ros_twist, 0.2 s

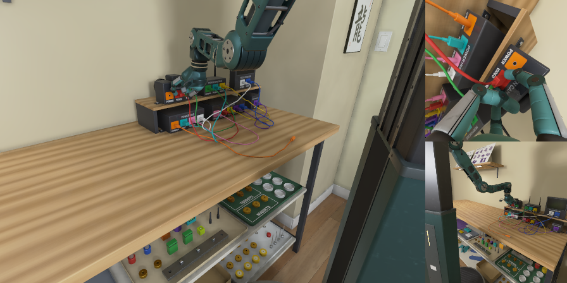R 545 -352 146, 67 -29 -68, 63 -27 73, 38, tips 0 30 107, 23 13 153, -22 13 152. Base. Camera 61 460 370, 36 -83 -42, -92 -40 1

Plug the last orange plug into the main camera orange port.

twist: {linear: {x: -0.100, y: -0.017, z: 0.059}, angular: {x: -0.08, y: -0.10, z: -0.13}}
gripper: {position: 0.038}
thumb: {thumb_x: 0.000, thumb_y: 0.000, thumb_z: 0.000}
index: {index_x: 0.000, index_y: 0.000, index_z: 0.000}
middle: {middle_x: 0.000, middle_y: 0.000, middle_z: 0.000}
cmd_vel: {linear: {x: 0.000, y: 0.000}, angular: {z: 0.00}}
